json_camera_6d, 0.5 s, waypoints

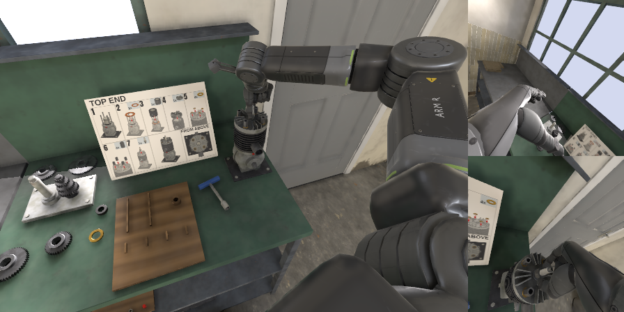R 57 -147 716, -1 71 71, 28 -68 68, 12, tips 15 28 124, 15 65 125, 6 44 64, -10 42 56, -21 41 51. L -453 51 4, 6 -33 94, 100 9 -4, 96, tips 15 12 123, 21 -106 124, 4 -106 125, -13 -107 122, -28 -104 102. Base. Head -34 45. Camera 1471, 0 -70 -71
{"right": {"position": [0.057, -0.147, 0.716], "rotation": [-0.961, -0.199, 0.191, 0.276, -0.680, 0.679], "gripper": 0.012, "thumb": [0.015, 0.028, 0.124], "index": [0.015, 0.065, 0.125], "middle": [0.006, 0.044, 0.064], "ring": [-0.010, 0.042, 0.056], "little": [-0.021, 0.041, 0.051]}, "left": {"position": [-0.453, 0.051, 0.004], "rotation": [0.069, -0.938, -0.339, 0.996, 0.086, -0.038], "gripper": 0.096, "thumb": [0.015, 0.012, 0.123], "index": [0.021, -0.106, 0.124], "middle": [0.004, -0.106, 0.125], "ring": [-0.013, -0.107, 0.122], "little": [-0.028, -0.104, 0.102]}, "base": [0.000, 0.000, 0.000], "head": [-0.587, 0.791]}

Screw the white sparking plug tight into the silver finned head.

{"right": {"position": [0.056, -0.152, 0.711], "rotation": [-0.962, -0.196, 0.190, 0.273, -0.686, 0.675], "gripper": 0.018, "thumb": [0.016, 0.024, 0.125], "index": [0.015, 0.070, 0.126], "middle": [0.006, 0.043, 0.074], "ring": [-0.010, 0.041, 0.064], "little": [-0.022, 0.039, 0.059]}, "left": {"position": [-0.454, 0.051, 0.004], "rotation": [0.068, -0.939, -0.338, 0.996, 0.085, -0.037], "gripper": 0.096, "thumb": [0.015, 0.012, 0.123], "index": [0.021, -0.106, 0.124], "middle": [0.004, -0.106, 0.125], "ring": [-0.013, -0.107, 0.122], "little": [-0.028, -0.104, 0.102]}, "base": [0.000, 0.000, -0.001], "head": [-0.586, 0.791]}
